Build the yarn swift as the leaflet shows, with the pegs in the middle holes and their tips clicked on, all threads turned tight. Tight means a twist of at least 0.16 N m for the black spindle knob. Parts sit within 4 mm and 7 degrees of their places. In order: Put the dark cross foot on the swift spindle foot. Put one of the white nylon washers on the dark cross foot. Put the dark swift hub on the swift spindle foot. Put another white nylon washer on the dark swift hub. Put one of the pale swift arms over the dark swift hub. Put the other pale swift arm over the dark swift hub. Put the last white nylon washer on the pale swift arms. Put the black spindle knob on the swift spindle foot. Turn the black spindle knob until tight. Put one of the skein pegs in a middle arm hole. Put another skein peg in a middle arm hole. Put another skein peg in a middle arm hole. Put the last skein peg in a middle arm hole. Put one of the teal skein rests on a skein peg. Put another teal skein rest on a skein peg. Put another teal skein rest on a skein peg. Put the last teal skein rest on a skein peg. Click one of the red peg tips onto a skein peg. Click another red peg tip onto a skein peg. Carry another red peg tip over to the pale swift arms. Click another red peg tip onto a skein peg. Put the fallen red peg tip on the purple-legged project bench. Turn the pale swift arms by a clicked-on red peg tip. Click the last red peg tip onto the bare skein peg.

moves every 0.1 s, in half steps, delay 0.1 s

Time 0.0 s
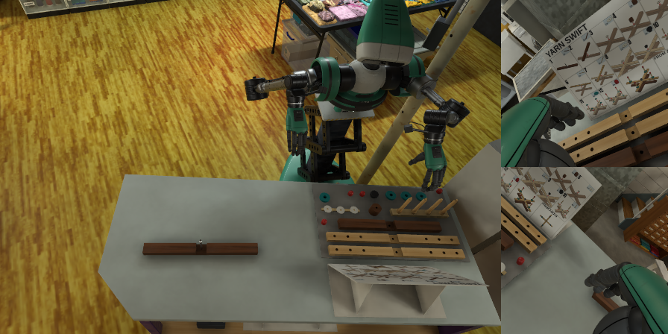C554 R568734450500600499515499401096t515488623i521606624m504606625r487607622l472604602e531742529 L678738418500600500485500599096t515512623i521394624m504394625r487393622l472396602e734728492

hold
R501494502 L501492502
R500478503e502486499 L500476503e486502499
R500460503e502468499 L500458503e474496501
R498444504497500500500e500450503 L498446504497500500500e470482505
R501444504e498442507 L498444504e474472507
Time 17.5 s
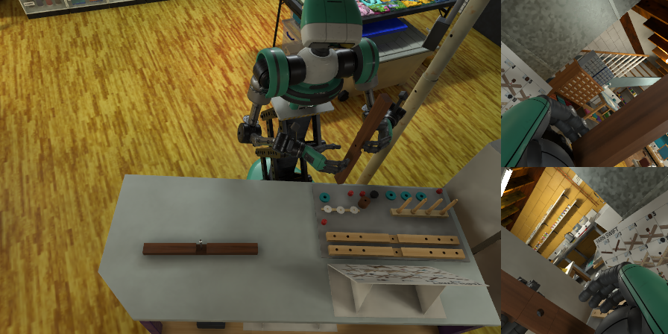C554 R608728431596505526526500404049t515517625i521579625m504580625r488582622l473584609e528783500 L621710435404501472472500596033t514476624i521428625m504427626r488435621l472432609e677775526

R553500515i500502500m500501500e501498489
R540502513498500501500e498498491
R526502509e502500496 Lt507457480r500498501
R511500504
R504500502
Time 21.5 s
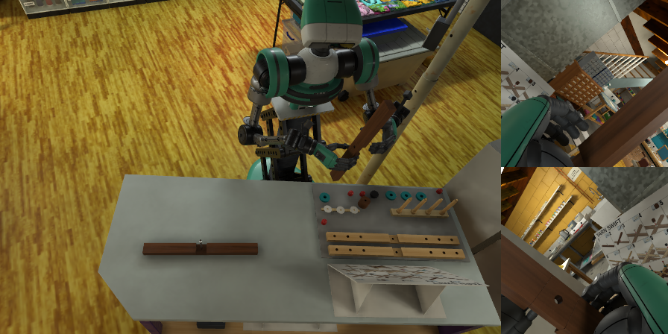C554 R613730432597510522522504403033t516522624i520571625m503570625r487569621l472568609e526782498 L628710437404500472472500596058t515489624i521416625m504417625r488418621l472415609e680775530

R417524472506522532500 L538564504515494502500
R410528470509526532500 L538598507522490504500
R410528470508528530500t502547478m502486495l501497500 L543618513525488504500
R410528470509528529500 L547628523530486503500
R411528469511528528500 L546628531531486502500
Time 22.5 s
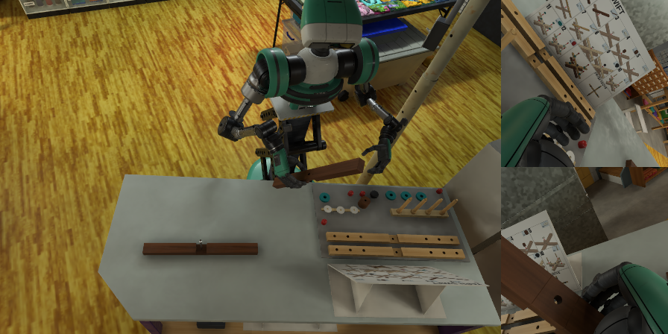C554 R568747414582555485468522408033t516522624i521570625m505570625r487569621l472568610e504774498 L649767453411513456455458579056t515489624i521418625m504417625r488418621l472415609e675776575

R413528467516532521500t501547478 L529610578531492496500
R413530467517532520500 L527602585531494496500
R413530467517532520500 L525598592531494496500e474460579
R413530467517532517500 L522592601532494494500
R413530467519532518500 L522586606532496494500
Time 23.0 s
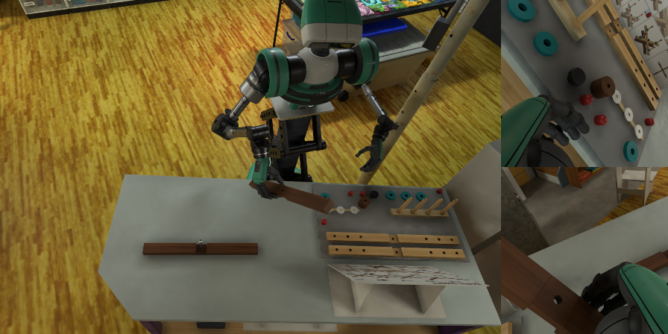C554 R545755404565571473440527425034t516522624i521570625m505570625r487569621l472568610e498769496 L656794475415528456449440561056t515489624i521418625m504417625r488418621l472415609e669766596

R411530466520532517500 L520576608532498494500
R413528465520532517500 L516566603530498495500
R416528465520530517500 L512548580523500496500
R414530466521530518500 L508530554516500497500
R413530465523532520500t500547478r501494499l501497499 L504514529
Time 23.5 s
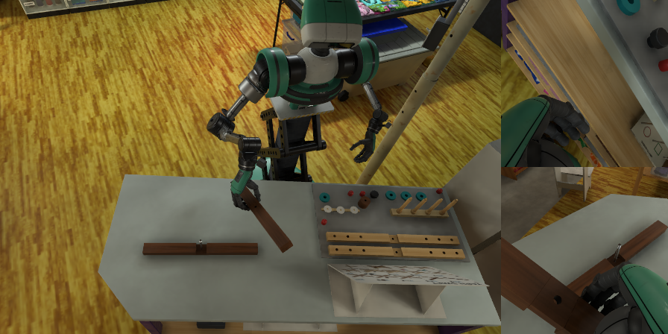C554 R525763396548583472420528446034t516522624i521570625m505570625r487569621l472568610e494764491 L659808497417539461446430546056t515489624i521418625m504417625r488418621l472415609e665756608

R413530462523532520500
R414528463524530521500
R416528465525528523500
R417526464525528526500
R420528464525526526500
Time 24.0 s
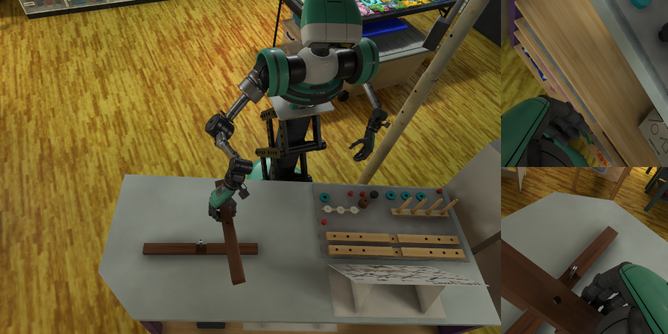C554 R502771386525595482405520475034t516522624i521570625m505570625r488569622l473568609e494755480 L659810500417541462445429545056t515489624i521418625m504417625r488418621l472415609e664754610

R427526466524524527500
R435524469521520527500
R452516476517514522500
R470510484510508515500
R488502492505504509500
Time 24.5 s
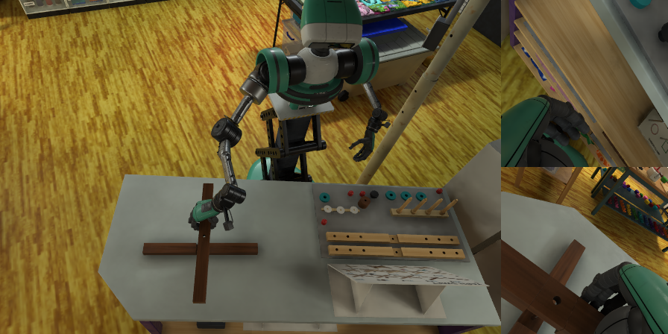C554 R484778379502600499400502495034t516522624i521570625m505570625r488569622l473568609e501746466 L659810499417541462445429545056t515489624i521418625m504417625r488418621l472415609e664754610

hold
hold
hold
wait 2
Rt500547478l500498500
R501496502
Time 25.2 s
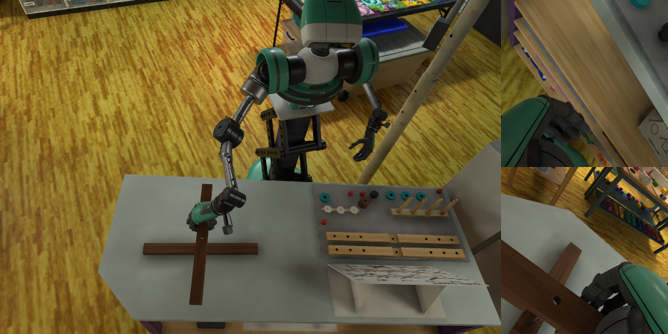C554 R483778379500600500400500497034t516522624i521570625m505570625r488569622l473568609e503745464 L659810499417541462445429545056t515489624i521418625m504417625r488418621l472415609e664754610

hold
R500496500
hold
R498500501497498500500
R494520511494496500500
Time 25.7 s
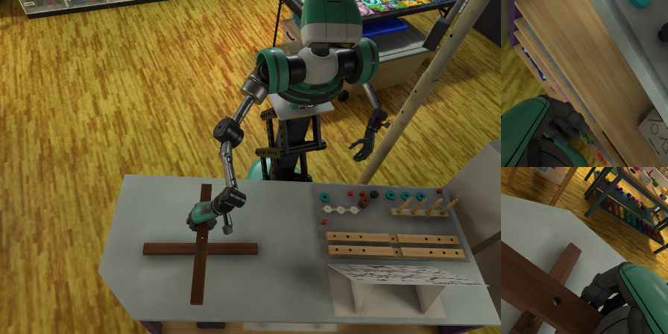C554 R483778379500600500400500497034t515522624i521570625m505570625r488570622l473569609e503745464 L659810499417541462445429545056t515489624i521418625m504417625r488418621l472415609e664754610

R486540520492494499500
R486544518492494499500
R492536509e483512523
R497520503
hold
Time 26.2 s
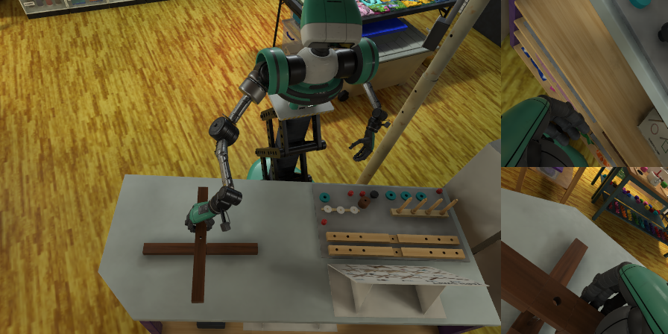C554 R481787381500600495400500493034t515522624i521570625m505570625r488570622l473569609e498749471 L659810500417541462445429545056t515489624i521418625m504417625r488418621l472415609e664754610

hold
hold
hold
hold
hold
R502498499
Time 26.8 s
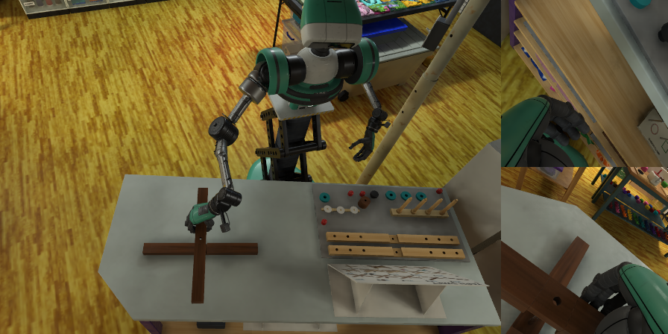C554 R481788381500600496400500493034t515522624i521570625m505570625r488570622l473569609e498749471 L659810499417541462445429545056t515489624i521418625m504417625r488418621l472415609e664754610

R500500497
R500504500
R500506500
R500506500
R500504500
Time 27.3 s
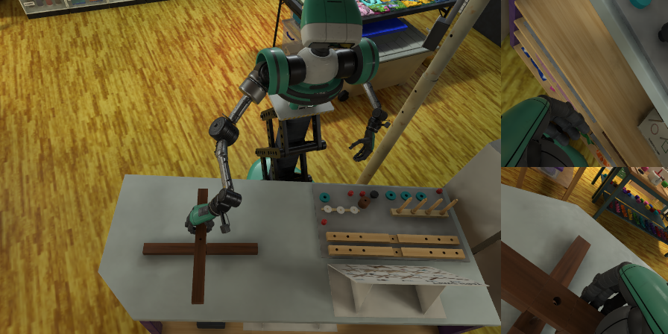C554 R481789381500600496400500493034t515522624i521570625m505570625r488570622l473569609e499750471 L659810499417541462445429545056t515489624i521418625m504417625r488418621l472415609e664754610

R501506502
R501506502m500487496r500493498l500497500
hold
hold
R500516500
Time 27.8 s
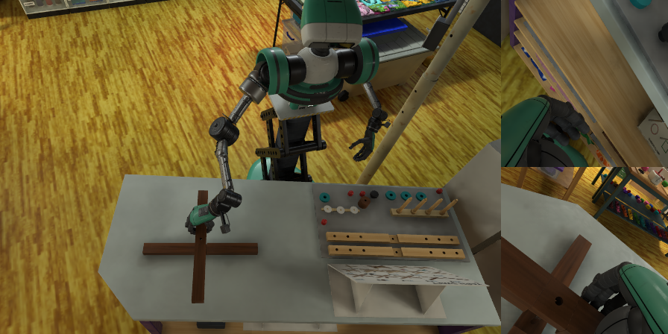C554 R481790381500600495400500493034t515522624i521570625m504570625r487570622l472569610e499750471 L659810500417541462445429545056t515489624i521418625m504417625r488418621l472415609e664754610

R499526498
R500538500
R501544502
R501546502
R502550499502500499500t507547478m500486495r501493498l501496499
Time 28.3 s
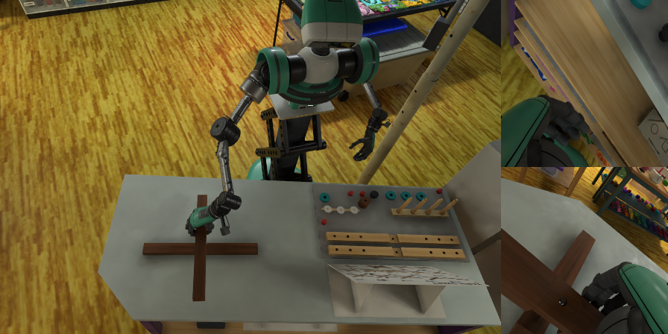C554 R481795382500600494400499493034t512522624i521570625m504571625r487570622l471569610e500752471 L660810500417540462445429545056t515489624i521418625m504417625r488418621l472415609e664754610

R500544494
hold
hold
hold
R501526492
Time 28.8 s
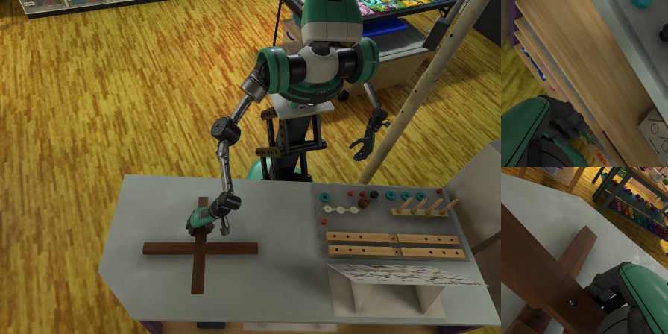C554 R482800382501600495400500492020t514529623i521564623m504563623r488569621l472568609e501753471 L660810500417541462445429545056t515489624i521418625m504417625r488418621l472415609e664754610

R496496498t505542480i499478493m501490498r500492498l501496500
R497478505t502534484r500497500l502493499
R498474510496500501500t502531485r500498500l502492499
R499480508t502521490i500484495m500497500r500498500l501493499
R500486503t503521490i501483494m500497499r500498500
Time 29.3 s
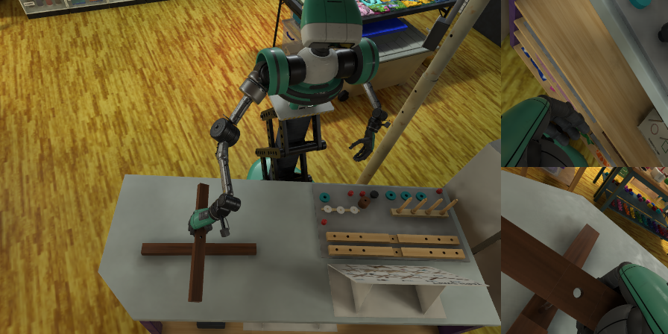C554 R481798382500600494400500492000t514546617i519557622m505554621r488562620l473564608e500753472 L659810500417541462445429545056t515489624i521418625m504417625r488418621l472415609e664754610

R500492500494500500500
R501494502489500499500t503523488i500483493r500498500l500496500
R500496506483500499500i497486495r500498500
R500494506479500500500
R501496504477500499500t501524488r500498500l500495499
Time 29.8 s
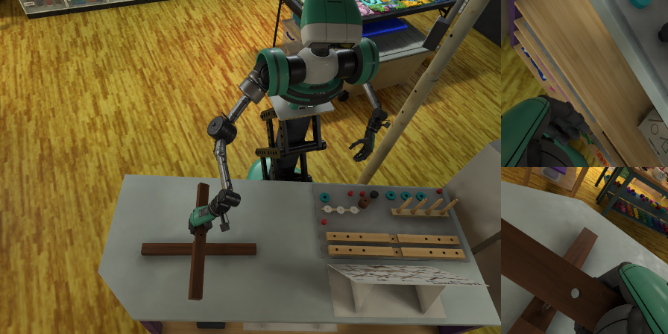C554 R481797382501599484400499492000t515543619i522555622m505552621r488558620l473561609e495754478 L659810499417541462445429545056t515489624i521418625m504417625r488418621l472415609e664754610

R501498504477500499500
R498500504477500499500e477504534
R498500504480500499500i498485494r500498500
R500496503486500499500
R501496502492500499500
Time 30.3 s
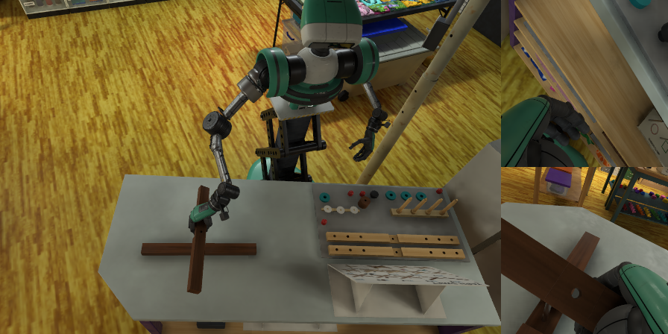C554 R481797382502594467400500492000t515543619i523554622m505552621r488556620l473560608e491756485 L659810499417541462445429545056t515489624i521418625m504417625r488418621l472415609e664754610

Rt501524488r500498500l501496499
R501498502497500500500
R501498502
Ri497487495r500498499
hold
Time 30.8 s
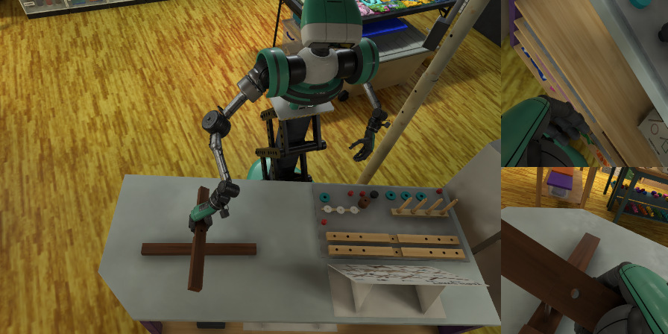C554 R481797382502594465400499493000t515543619i523554622m505552621r488554620l474560608e490756486 L659810499417541462445429545056t515489624i521418625m504417625r488418621l472415609e664754610

hold
Rt501523489i500485494r500499500
R498498501
hold
Rt500524489i497488496r500500501
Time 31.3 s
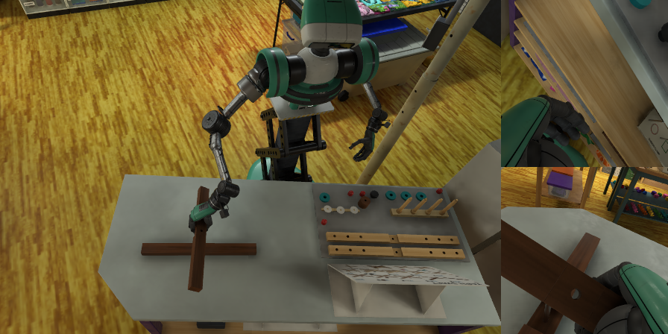C554 R480797383502594465400500493000t514542619i524553621m505552620r488552619l474560608e490756486 L659810499417541462445429545056t515489624i521418625m504417625r488418621l472415609e664754610

R501498502i496490497r500501501l499496500
hold
R503484500t501524489i498486494r500504501
R503462500i500484493r500503501l501496499
R521452497503496497500
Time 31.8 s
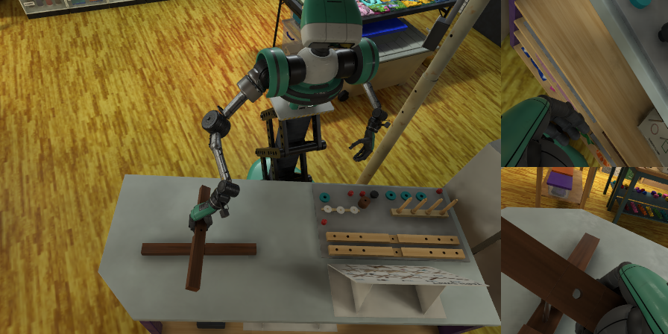C554 R481795383502594465400500493000t513542619i519554622m505552620r488555620l472558608e490756486 L659810499417541462445429545056t515489624i521418625m504417625r488418621l472415609e664754610

R554466495509492495500r500497499l502496499
R584488493513486491500t500524489i497490497
R596506491515484490500
R596512491515484490500r500501500e533508468
R595516493515484490500i498486494r500503501
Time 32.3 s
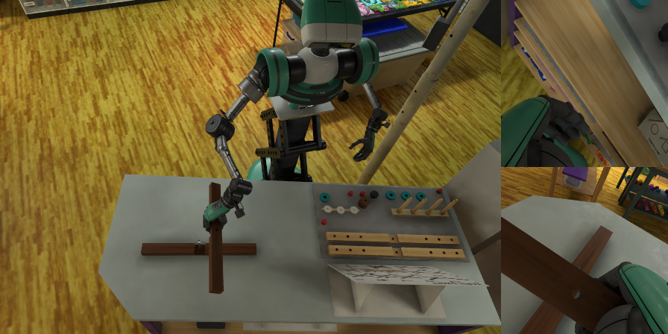C554 R498791382511596475402507484000t513542620i521555622m505552620r488553620l473557608e494756481 L659810499417541462445429545056t515489624i521418625m504417625r488418621l472415609e664754610

R595516496515484490500
R597516498515484490500r500499500
R598514502515484490500
R597516505515484490500
R596516509516484488500i501486494r500501500l501497499
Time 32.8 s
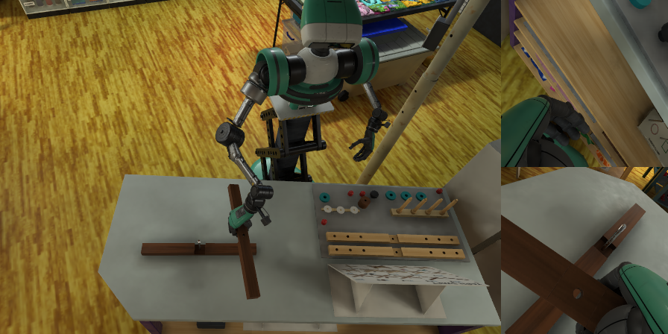C554 R523796382521597490406518472000t512542620i519554621m505552621r488553620l472556607e505759474 L659810499417541462445429545056t515489624i521418625m504417625r488418621l472415609e664754610

R594516513518482490500
R594516516516482491500e539504481
R594516516515484490500i500488496r500499500
R587522514515486490500
R573536513513488491500
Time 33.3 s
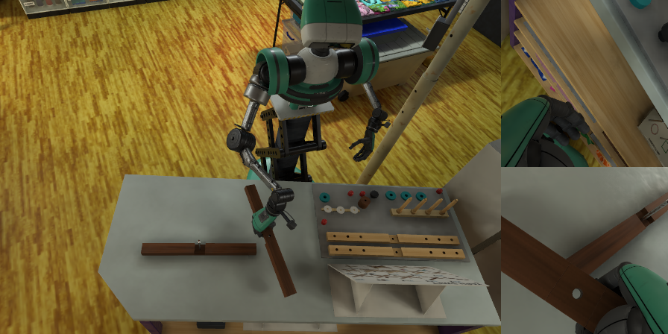C554 R549802387530595510413532461000t513542620i521554621m505552621r488554620l473556607e519761468 L659810499417541462445429545056t515489624i521418625m504417625r488418621l472415609e664754610

R549540510508490493500r500501500l499497500
R521540506
R503526500
R497512500i499488495r500499500l499497500
hold
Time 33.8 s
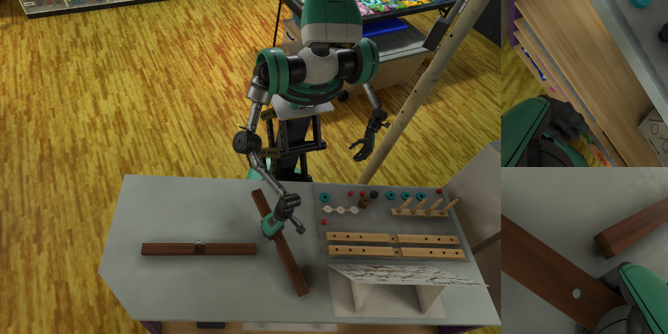C554 R556810388533593515416536459000t513542620i521554622m505552620r488555620l472556608e523763468 L659810499417541462445429545056t515489624i521418625m504417625r488418621l472415609e664754610

hold
Ri499489496r500501500l500498499
R500498500500500503500t500512496i499495499r500501500l500499500
R498498501500500506500t499500500i499500500m500499500l499500500
R498496501498502510500t500499500i500501500m500501500l499501500
R497496503496502511500t500499499m500502500r500502500l500501500
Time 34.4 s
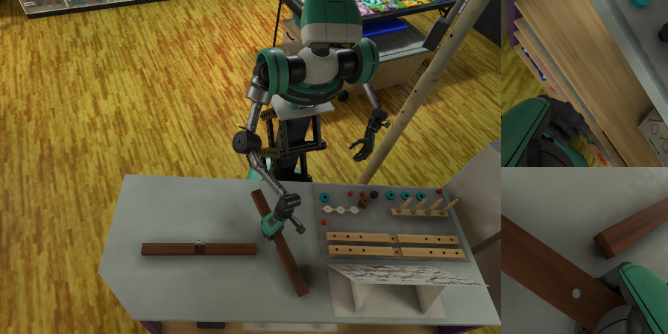C554 R555810389531594514416534459000t513539621i521555622m505551620r488554620l471558608e523764469 L659810499417541462445429545056t515489624i521418625m504417625r488418621l472415609e664754610

R497496503495502512500t500500499i501501499m500504500r500503500l500502500
R494496502493500514500t500499500i500502500m500504501r500504500l500503500
R496496501493500517500t500489502i500513502m500514503r500513501l500508501
R495496504493502517500t501478504i501524504m500518504r500519501l500521500
R495498504493502517500t502469502i500534502m500520503r500523501l501528499
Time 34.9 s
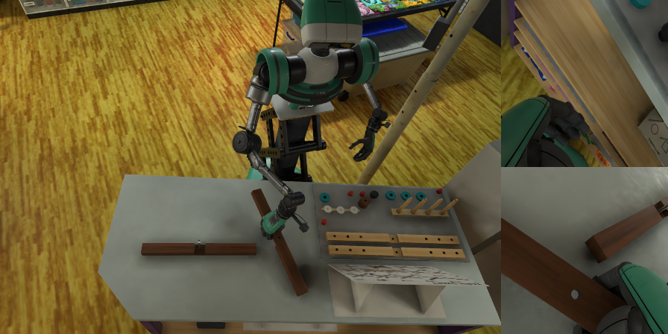C554 R554809389519598509412521458015t513532622i522563623m504561622r488563621l471565609e523764469 L659810499417541462445429545056t515489624i521418625m504417625r488418621l472415609e664754610

R495500504493502517500t503472501i499527501m500518502l503525498
R496500501493502517500t502481499i498510500m500513501r500510500l502510499
R497500503495502515500t500499500i499498500m499509500r500504500l500498501
R496500501493500514500t499507501i500492501m500503500
R497502503495500512500t499509501i500494501l499496501
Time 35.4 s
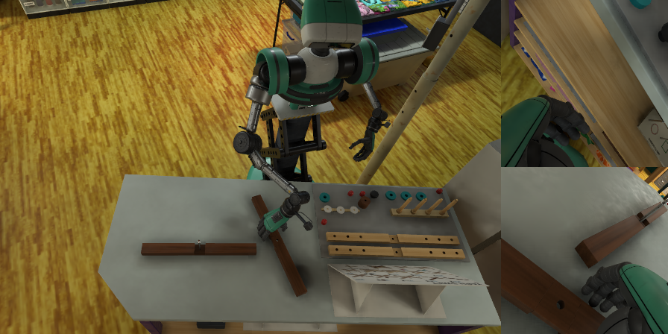C554 R552809389505600503409506459069t516503624i521588625m504585625r488584622l473589609e524764469 L659810500417541462445429545056t515489624i521418625m504417625r488418621l472415609e664754610

R497502503495502510500i500496500m500498500
R498500501t500503500i500498500
hold
hold
hold
hold
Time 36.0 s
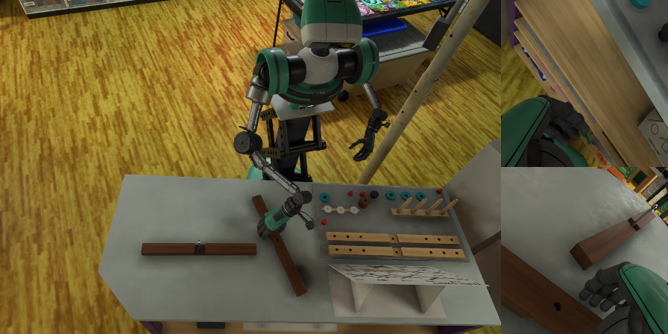C554 R552810389500600499409500459058t515510624i521583626m504583625r488584622l472586609e524764469 L659810500417541462445429545056t515489624i521418625m504417625r488418621l472415609e664754610

R500500500
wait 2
R504500505500504500500t500505500i500495500m500495500r500495500l500495500
R509500508500508500500
Rt500505500i500495500m500495500r500495500l500495500
Rt500504500i500495500m500495500r500495500l500495500
R498500501t500504500i500495500m500495500r500495500l500495500
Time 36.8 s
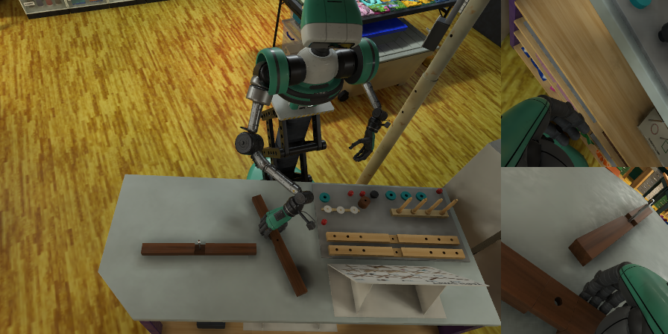C554 R553810390500600499407500463047t515516624i521577626m504577625r488578622l472579609e525765469 L659810500417541462445429545056t515489624i521418625m504417625r488418621l472415609e664754610

Rt500504500i500495500m500495500r500495500l500495500
Rt500504500i500494500m500495500r500495500l500495500
Rt500504500i500494500m500495500r500495500l500495500
Rt500504500i500499500m500499500r500495500l500495500
Rt500509499i500495499m500498500r500495500l500496500
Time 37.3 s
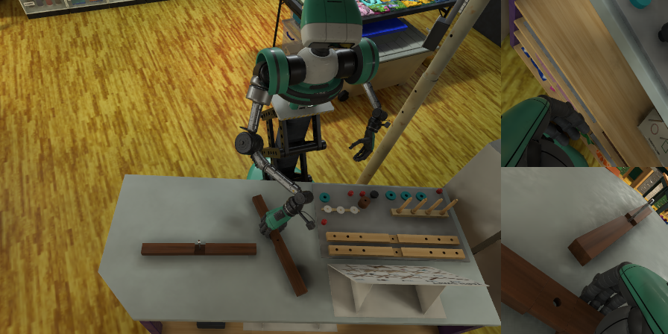C554 R553810390500600499407500463038t515519625i521571626m504571625r488571622l473572609e525765469 L659810500417541462445429545056t515489624i521418625m504417625r488418621l472415609e664754610

Rt502528492i500486496m500494498r500497499
Rt504543482i499477492m500489496r500494498l500498500
Rt505547479i499475491m500488495r500493498l500497500
Rt505547478i499473490m501486495
R499498498500502500500t505546479l501496500
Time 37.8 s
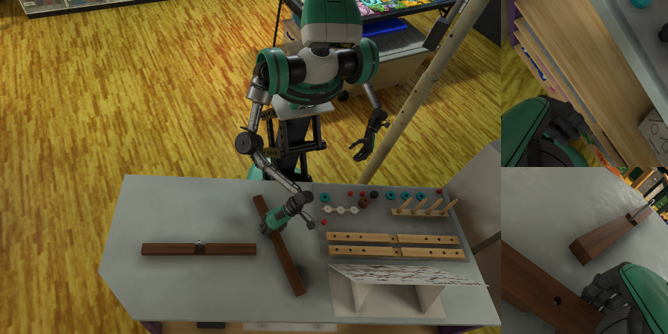C554 R553810390500600500407500462034t516522624i521570625m504571625r487570622l472570609e525765469 L659810500417541462445429545056t515489624i521418625m504417625r488418621l472415609e664754610

hold
R500496500
R500488500
R500468500e492490491
R499448498
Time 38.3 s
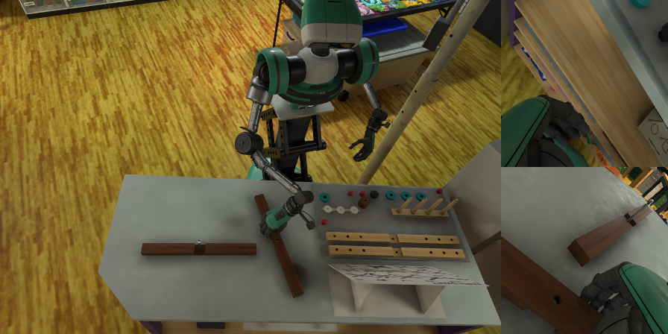C554 R553809390500600500407500463034t517522624i521570625m504570625r488569621l473568610e525765469 L659810499417541462445429545056t515489624i521418625m504417625r488418621l472415609e664754610

R483430496500502500500
R466426492500506500500t502547478l500497499
R440438483500510500500
R422460481500512500500
R409474479500512500500
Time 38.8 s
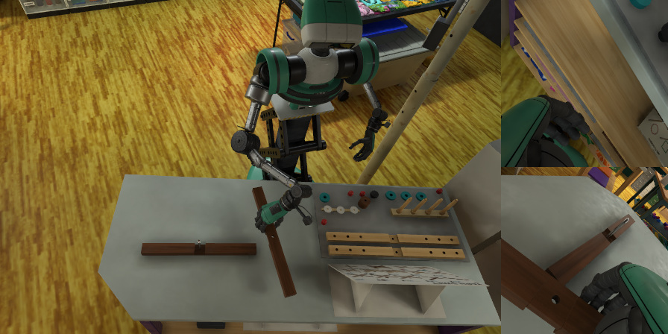C554 R542793387500600500405500469033t518522624i521570625m504570625r488569621l473567609e519759466 L659810500417541462445429545056t515489624i521418625m504417625r488418621l472415609e664754610

R408476480500512500500t501547478l500498500
R408474483498514501500e462476499
R407472486498514501500e462474499
R407472488497514500500e463476503
R407474491497514500500e466478503
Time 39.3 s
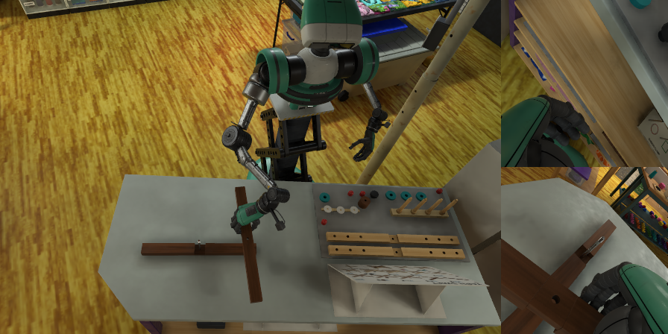C554 R521787383500600500402500479033t518522624i521570625m504570625r488569621l473567609e512755465 L659810499417541462445429545056t515489624i521418625m504417625r488418621l472415609e664754610

R405476495498512501500t500547478r501495499l501498500
R405476498500512500500
R405474498500512500500
R408474498498514501500
R411474501498512501500
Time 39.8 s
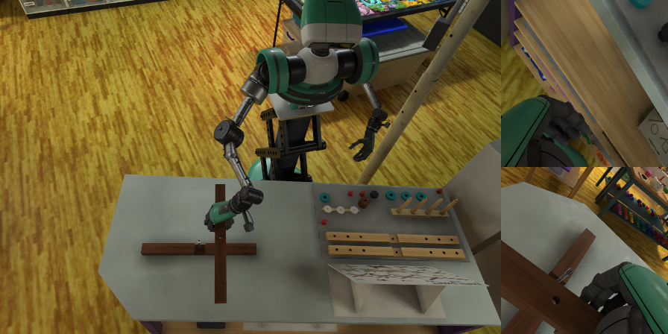C554 R494781381500600500400500491033t517522624i521570625m504570625r488569621l473568609e503748466 L659810499417541462445429545056t515489624i521418625m504417625r488418621l472415609e664754610

R416476502498512501500
R435482501
R456486501498506501500
R480492502t499547478i499473491m500488496
hold
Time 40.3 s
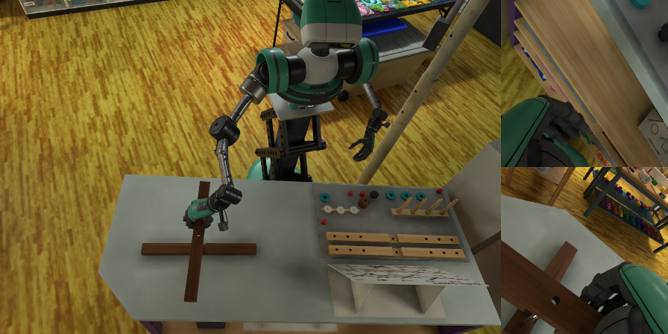C554 R479778381500600500400500498033t517522624i521570625m504570625r488569621l473568609e500744466 L659810499417541462445429545056t515489624i521418625m504417625r488418621l472415609e664754610

hold
hold
hold
R500522503492494499500
R501544504486488499500
R501550504487490498500
